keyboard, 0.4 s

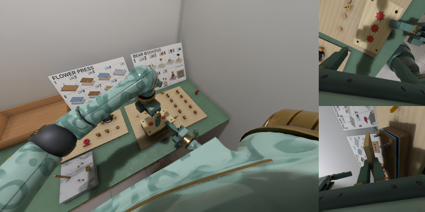R 47 529 283, -65 10 75, 6 100 -8, 9. L -49 416 267, 0 100 0, 68 0 -74, 110. Base. Camera 1440, 0 79 61, 100 0 0

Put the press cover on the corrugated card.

R> a1 f3 s2 x2
